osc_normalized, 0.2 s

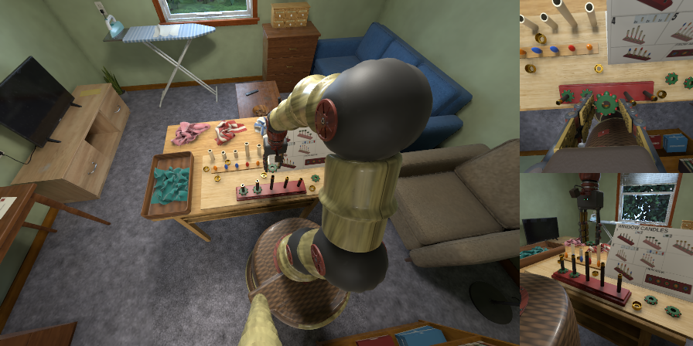R 421 -105 231, 0 0 -100, -34 -94 0, 51. Camera 36 160 925, 46 -24 -85, -45 -89 0

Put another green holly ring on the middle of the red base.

[-0.095, 0.032, -0.048, 0.000, 0.000, 0.000, 0.38]
